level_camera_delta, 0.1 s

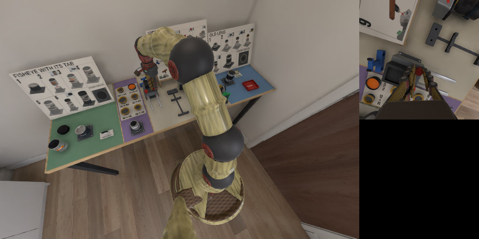R -174 615 595, 0 100 0, 73 0 -68, 21. Base. Camera 713, 0 87 49, 100 0 0

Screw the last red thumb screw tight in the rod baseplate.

R500500501500552500479 B500500500
